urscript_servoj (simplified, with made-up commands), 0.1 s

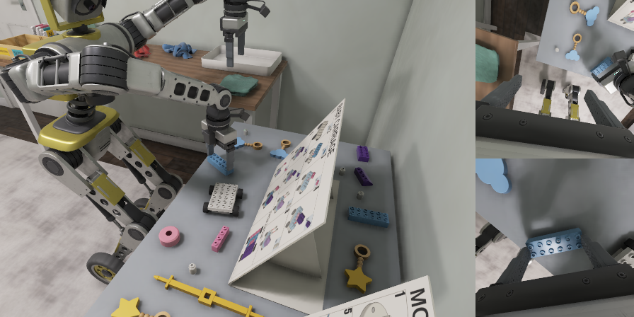R joints 107 14 -126 84 -68 62 2, 482 -67 36, 0 0 -100, 84 -55 0, 89. L joints 124 30 -104 82 -62 98 -130, 471 148 285, 0 0 -100, 0 -100 0, 110. Torso joints 307. Base. Camera 730 -728 574, -22 76 -61, 96 28 0
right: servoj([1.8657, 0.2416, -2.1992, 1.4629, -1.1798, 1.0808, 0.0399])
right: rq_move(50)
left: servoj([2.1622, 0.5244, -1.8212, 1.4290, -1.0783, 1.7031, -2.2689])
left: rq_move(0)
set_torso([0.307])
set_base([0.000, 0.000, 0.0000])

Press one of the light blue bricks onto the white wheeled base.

right: servoj([1.9401, 0.2693, -2.1903, 1.5588, -1.1600, 1.0964, 0.1639])
right: rq_move(73)
